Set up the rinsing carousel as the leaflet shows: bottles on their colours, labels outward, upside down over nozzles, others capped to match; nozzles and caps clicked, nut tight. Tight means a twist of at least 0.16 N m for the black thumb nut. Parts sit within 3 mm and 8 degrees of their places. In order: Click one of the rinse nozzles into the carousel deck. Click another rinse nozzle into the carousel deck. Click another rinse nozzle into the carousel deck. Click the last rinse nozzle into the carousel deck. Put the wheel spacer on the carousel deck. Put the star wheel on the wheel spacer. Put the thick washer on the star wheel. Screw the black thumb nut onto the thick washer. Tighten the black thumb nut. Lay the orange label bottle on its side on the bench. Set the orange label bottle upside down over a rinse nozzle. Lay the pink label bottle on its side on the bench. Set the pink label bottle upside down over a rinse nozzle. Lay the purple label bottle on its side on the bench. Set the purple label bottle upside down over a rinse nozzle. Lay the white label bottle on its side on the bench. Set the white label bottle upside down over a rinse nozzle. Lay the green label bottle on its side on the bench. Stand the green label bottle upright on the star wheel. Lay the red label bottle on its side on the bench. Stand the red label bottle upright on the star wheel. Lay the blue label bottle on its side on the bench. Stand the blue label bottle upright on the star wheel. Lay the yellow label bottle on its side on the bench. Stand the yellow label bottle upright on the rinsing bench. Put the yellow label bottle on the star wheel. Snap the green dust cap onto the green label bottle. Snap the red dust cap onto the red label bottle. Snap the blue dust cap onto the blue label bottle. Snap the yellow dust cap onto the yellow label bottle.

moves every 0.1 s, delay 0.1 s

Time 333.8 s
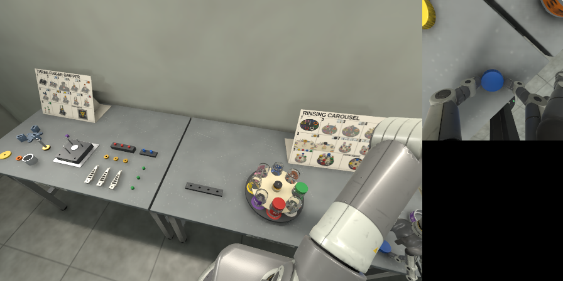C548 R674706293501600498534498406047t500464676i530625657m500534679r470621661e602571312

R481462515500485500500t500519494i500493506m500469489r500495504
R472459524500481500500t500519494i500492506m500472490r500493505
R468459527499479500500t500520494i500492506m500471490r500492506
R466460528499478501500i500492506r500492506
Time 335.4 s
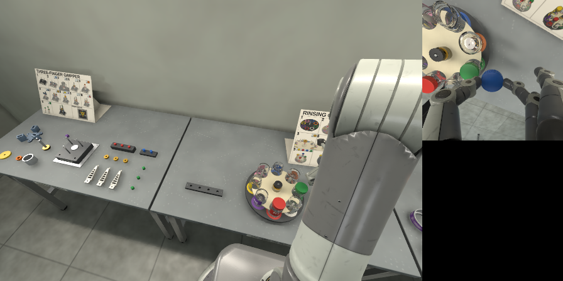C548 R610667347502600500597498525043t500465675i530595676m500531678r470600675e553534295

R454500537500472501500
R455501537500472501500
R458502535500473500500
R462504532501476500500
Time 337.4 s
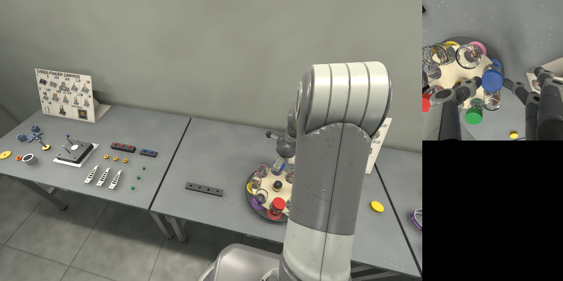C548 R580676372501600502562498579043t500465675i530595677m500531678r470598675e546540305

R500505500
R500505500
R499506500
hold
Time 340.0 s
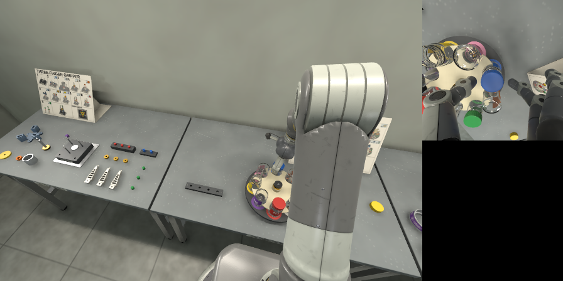C548 R580678372501600502562498579068t500453675i530613666m500544678r470614666e546541306

R503489499500499500500i500509493
R510482496
R529483489500498500500r500505496
R547488484500498500500
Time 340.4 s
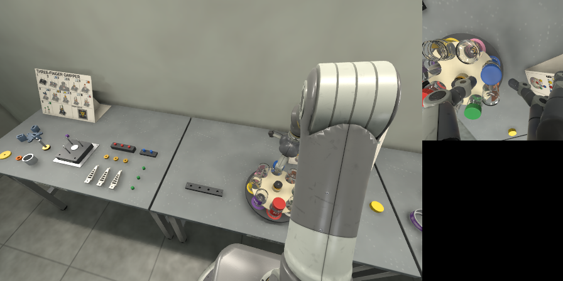C548 R584672370501600502561498580069t500453675i530624658m500545678r470620661e547539304

R556494482500498500500r500504496
R557499481
R557501481500499500500
R557500481500498500500
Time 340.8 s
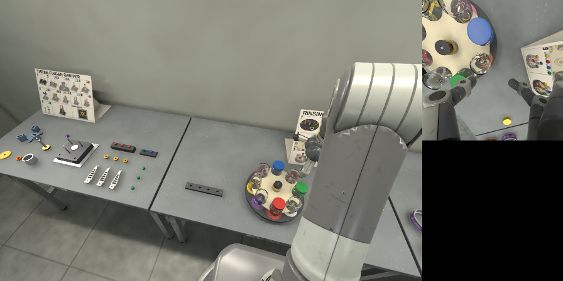C548 R608670362501600502558498581069t500453675i530624657m500545678r470624657e557538302

R557499481
R557500481500499499500
R557501481500498499500
R557501481500498500500
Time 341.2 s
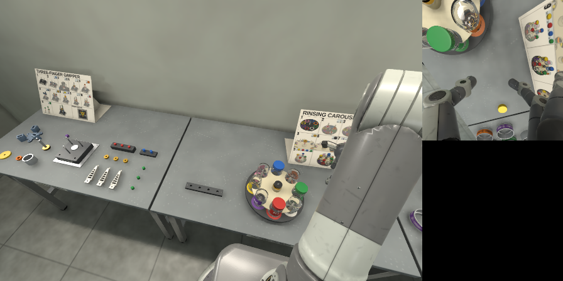C548 R633670354501600502556498583069t500453675i530624657m500545678r470625657e569542302

R556504481500499500500
R556508481500499499500
R555514482500498499500
R554520482e535527505
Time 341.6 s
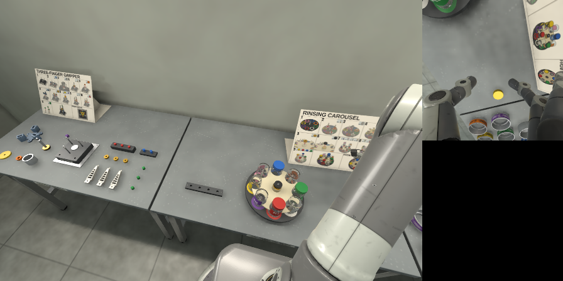C548 R658673345500600502554498584069t500453675i530624657m500545678r470625657e584548303

R552525483500499499500
R549528484500499499500
R547529484501499499500
R542529486501499499500
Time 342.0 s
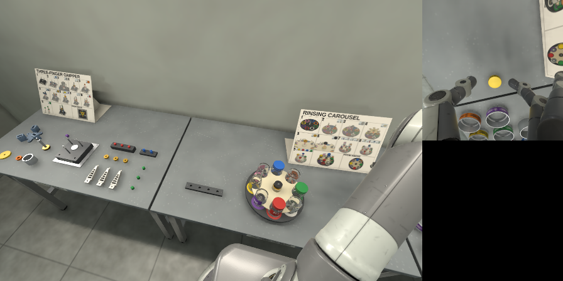C548 R681684337500600501552499585069t500453675i530624657m500545678r470625657e601562304

R528525491
R514519496
R505510499
R502504500
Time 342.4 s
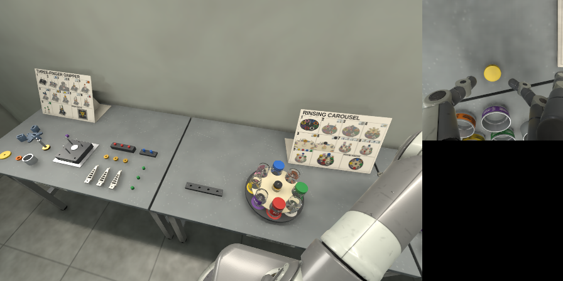C548 R692694334500600501552499586069t500453675i530624657m500545678r470625657e612574303

hold
hold
hold
R500499500500499500500
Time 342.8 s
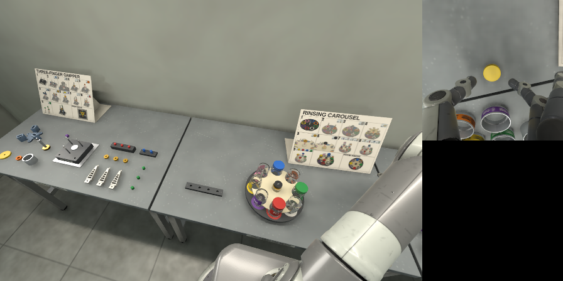C548 R692694334501600502552498586069t500453675i530624657m500545678r470625657e612574303

hold
R500500500
R500503500t500505500m500495500
R500514500
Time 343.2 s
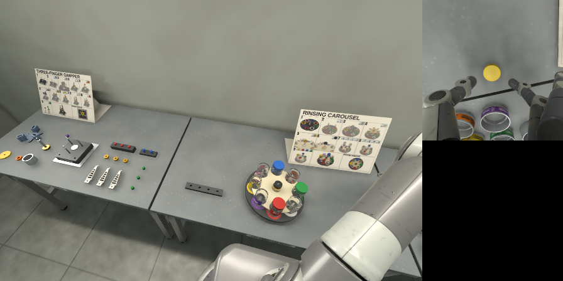C548 R692694334501600502551498586069t500453675i530624657m500545678r470625657e612574303

R500523500m500495500
R500525500t500505500m500495500
R500521500t500504500m500495500
R500514500t500505500m500495500
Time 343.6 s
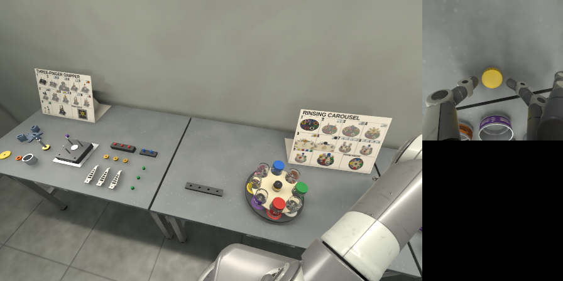C548 R692704334500600502551499586058t500458675i530624657m500539678r470625657e614579304

R500508500t500504500m500495500
R500502500t500504500m500495500
Rt500504500m500495500
Rt500504500m500495500
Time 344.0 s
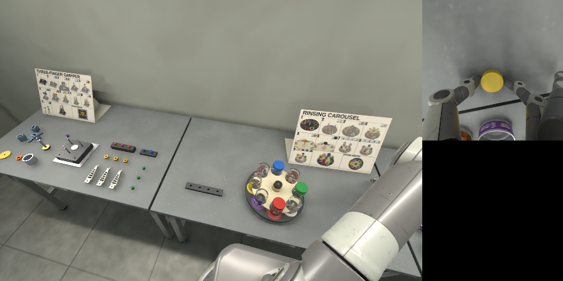C548 R692707334500600502551498586048t500462676i530624657m500533678r470625657e615582305

R499497500t500501500m500499500
R494485501500496499500t500508499i500497503m500488497r500496503
R486471502500491499500t500514496i500493506m500477492r500493506
R471462504500488500500t500519494m500470489r500493506
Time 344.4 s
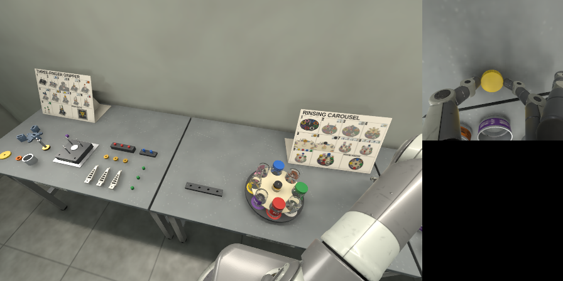C548 R690702334501600502547498588045t500463676i530623658m500531678r470623658e614579304

R459460506500487501500i500492506m500472490r500492506
R453461507500487501500t500520495i500492506m500471490r500492506
R452462507500487501500i500492506r500492506
R451464506499486501500i500492505r500492505e463463492
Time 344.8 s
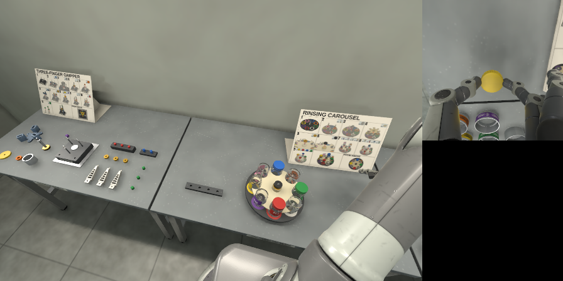C548 R673685337501600503529497596043t500465675i530614666m500531677r470613666e602560301

R450466507499486501500i500492505r500492505
R447470508499486501500i500493504r500492505
R445476507499485501500i500492504r500492505
R442484508499484501500r500492504
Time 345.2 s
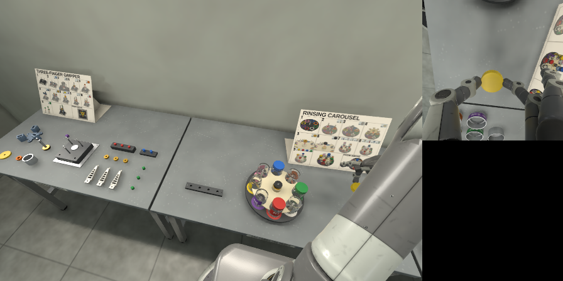C548 R650671340501600503507497600043t500465675i530605672m500531677r470604672e585544295

R440491509499483501500i500494503r500494503
R440496509499483501500i500494503r500495502
R440499508499483501500
R439500508499483501500
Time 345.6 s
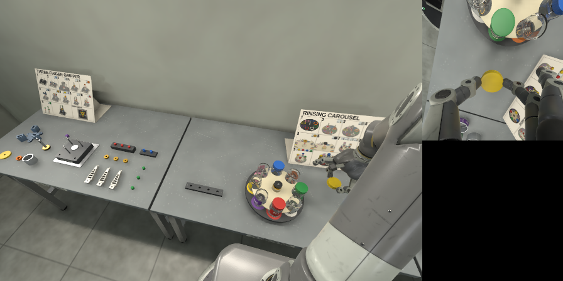C548 R624668344500600503481497598043t500465675i530597675m500531677r470597675e572535289

R439500508500483501500
R440500509500483500500
R441500509500484500500
R440500508499484501500
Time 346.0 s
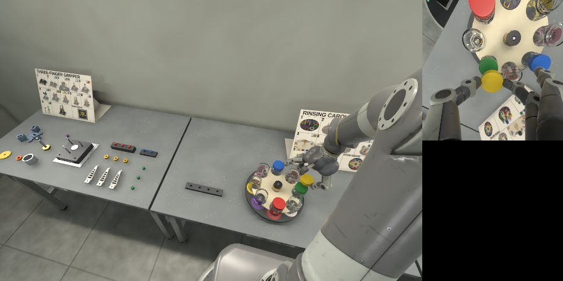C548 R597668348500600502456498590043t500465675i530595676m500531677r470596676e562531285

R440499508499483501500
R440500509500483501500
R441501508500483501500
R444502508500484501500
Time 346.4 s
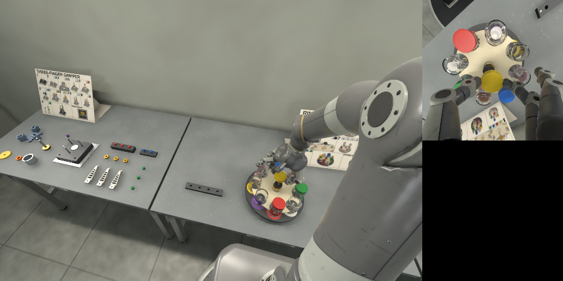C548 R570668351499600501434498575043t500465675i530595676m500531677r470596676e554529283

R450505507500486501500
R467510504500491501500
R484513502500496500500
R494509501500498501500
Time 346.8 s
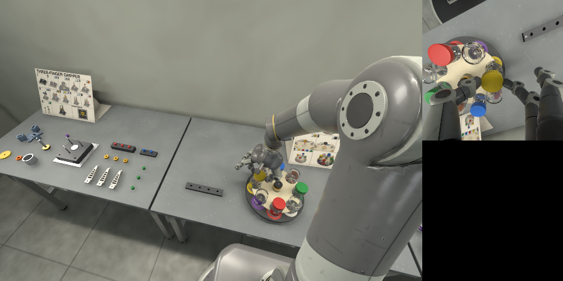C548 R552671354499600501422498563043t500465675i530595676m500531677r470596676e550529285

R498503500
R500500500501500500500
hold
hold
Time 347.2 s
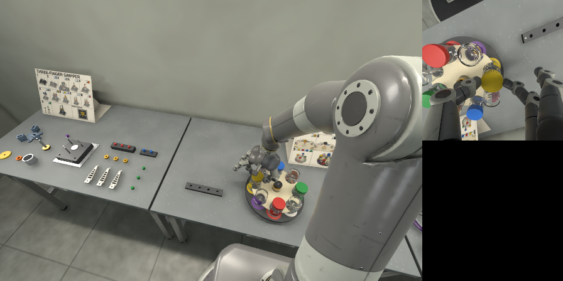C548 R551672354499600501421498562043t500465675i530595676m500531677r470596676e550530287

R500501500
hold
R500502499
R500504499
R500505500
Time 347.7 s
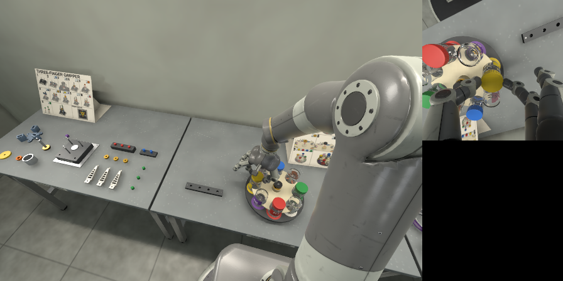C548 R551673354499600502421498562043t500465675i530595676m500531677r470596676e550530287

R500505501
R500505500
R500505500
R500506500
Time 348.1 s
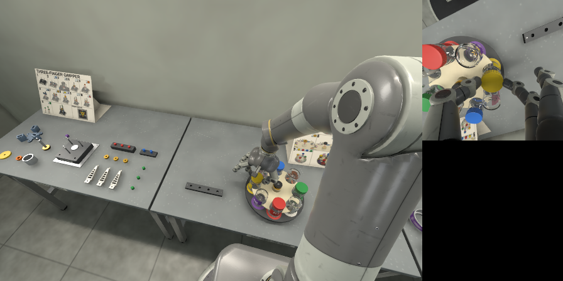C548 R551675354499600501421498562043t500465675i530595676m500531677r470596676e550531289

R500506500
R500505500
R500505500
R500505500
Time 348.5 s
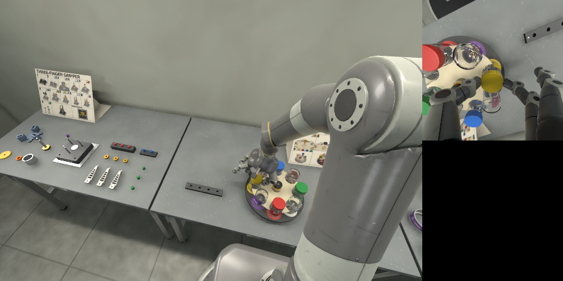C548 R551678354499600501421498562043t500465675i530595676m500531677r470596676e550532291

hold
hold
R500500500
hold
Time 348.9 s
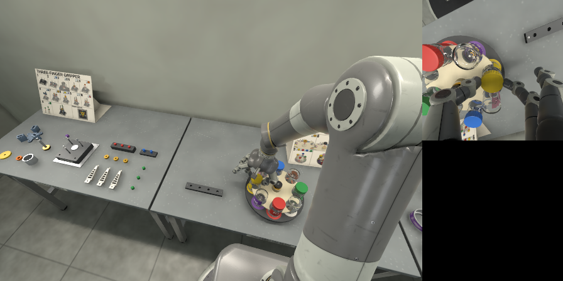C548 R551678354499600502421498562043t500465675i530595676m500531677r470596676e550532291

hold
hold
R500500500
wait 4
Rt500511497m500484496
Rt500501500m500498500
Rt500499500m500501500
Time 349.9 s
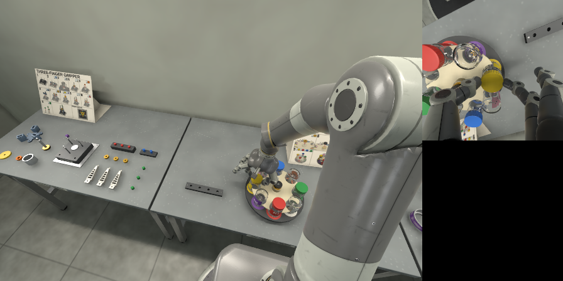C548 R551678354499600501421498562043t500465675i530595676m500531678r470596676e550532291

Rt500497500m500502500
Rt500496500m500503500
Rt500492500i500507497m500508500r500507497
Rt500484500i500517491m500517500r500516491
Rt500481500i500517490m500520500r500517490
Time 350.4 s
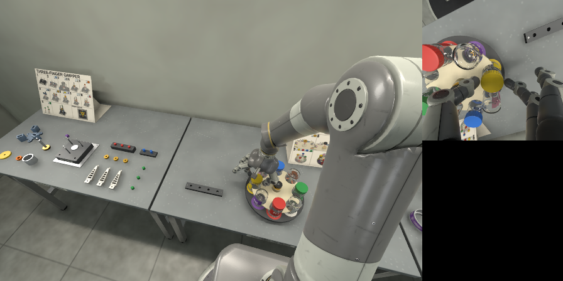C548 R551678354499600501421498562055t500459676i530598675m500537678r470599674e550532291

Rt500486500i500515490r500516489
Ri500512491r500514490
Ri500512491r500511492
Ri500509493r500508494
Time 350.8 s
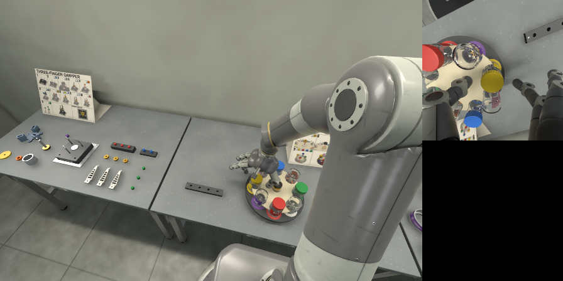C548 R551678354499600502421498562088t500444676i530617663m500555678r470619662e550532291

R500494500t500499500
R500483500i500502498
R504470497
R511458493499500500500i500501499
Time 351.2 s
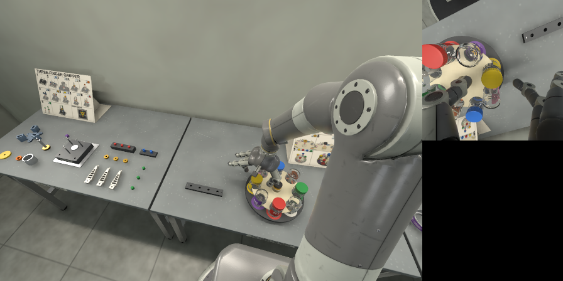C548 R551672354499600502421498562089t500443676i530623658m500555678r470625657e550531288

R519452489i500503497
R524452486
R527455484499500499500
R527458483498500499500
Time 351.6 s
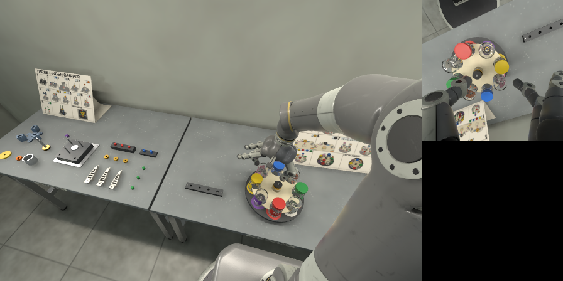C548 R560652349499600502421498562089t500443676i530623659m500555678r470625657e549525271

R523464486
R518475490
R511485494
R506493497499500499500
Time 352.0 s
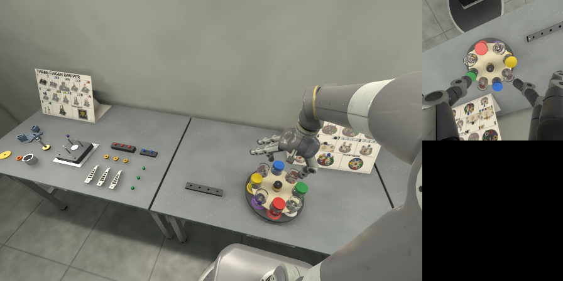C548 R569638343499600501421499562089t500443676i530622659m500555678r470625657e547523259

R502498499
hold
hold
hold
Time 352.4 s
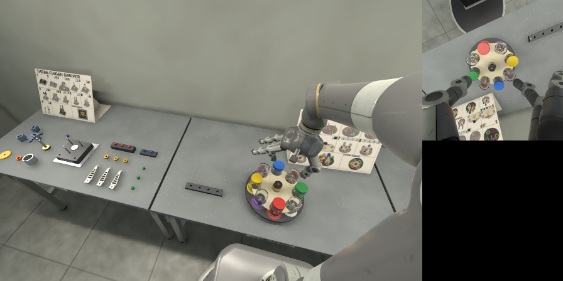C548 R569637343500600500421500562089t500443676i530622659m500555678r470625657e547523257

hold
hold
hold
hold
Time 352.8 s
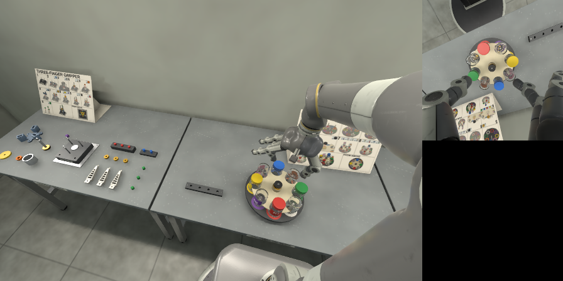C548 R569637343500600500421500562089t500443676i530622659m500555678r470625657e547523257

hold
hold
hold
hold
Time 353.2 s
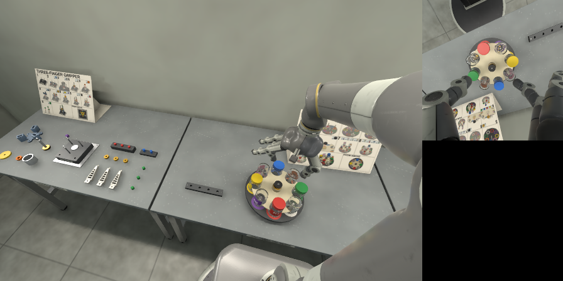C548 R569637343500600500421500562089t500443676i530622659m500555678r470625657e547523257

done
